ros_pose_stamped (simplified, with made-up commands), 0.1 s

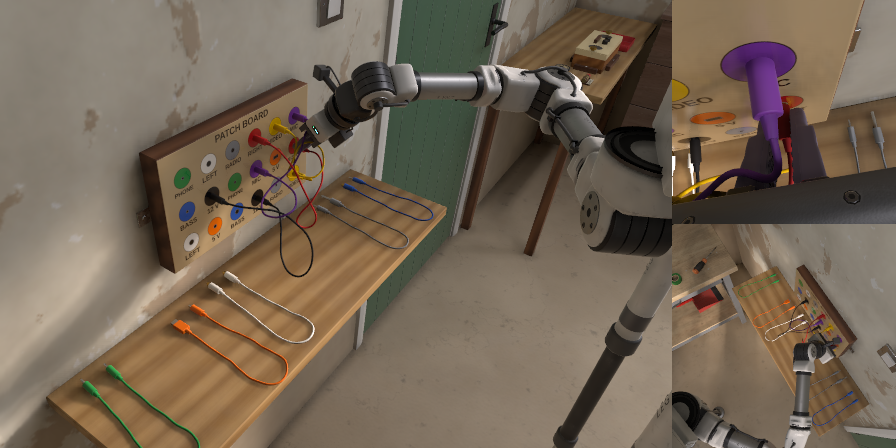R 805 -159 1060, 64 -16 -75, -23 -97 1, 12. Base. Camera 417 737 1608, 26 -75 -61, -93 -36 5
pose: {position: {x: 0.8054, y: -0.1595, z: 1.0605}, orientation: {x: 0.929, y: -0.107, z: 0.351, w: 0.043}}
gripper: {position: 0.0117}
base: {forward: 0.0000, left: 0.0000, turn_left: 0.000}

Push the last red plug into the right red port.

pose: {position: {x: 0.8160, y: -0.1628, z: 1.0594}, orientation: {x: 0.927, y: -0.108, z: 0.356, w: 0.044}}
gripper: {position: 0.0000}
base: {forward: 0.0002, left: 0.0000, turn_left: 0.000}
